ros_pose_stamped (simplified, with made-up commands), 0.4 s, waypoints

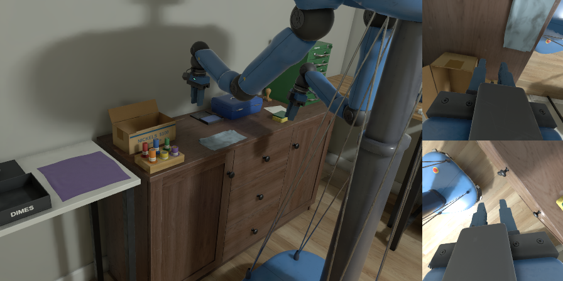R 392 -257 913, 11 18 -98, 85 -53 0, 26. L 633 112 980, 0 0 -100, -100 -4 0, 26. Base. Camera -461 1093 1511, 64 -63 -44, -68 -73 7
right_pose: {position: {x: 0.3920, y: -0.2568, z: 0.9134}, orientation: {x: -0.869, y: -0.483, z: -0.094, w: 0.050}}
right_gripper: {position: 0.0264}
left_pose: {position: {x: 0.6330, y: 0.1124, z: 0.9805}, orientation: {x: 0.721, y: -0.693, z: 0.001, w: 0.000}}
left_gripper: {position: 0.0262}
base: {forward: 0.0000, left: 0.0000, turn_left: 0.000}

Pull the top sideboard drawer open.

right_pose: {position: {x: 0.3921, y: -0.2565, z: 0.9134}, orientation: {x: -0.869, y: -0.483, z: -0.093, w: 0.050}}
left_pose: {position: {x: 0.6330, y: 0.1125, z: 0.9807}, orientation: {x: 0.721, y: -0.693, z: 0.007, w: -0.006}}
base: {forward: -0.0341, left: -0.0481, turn_left: -0.005}
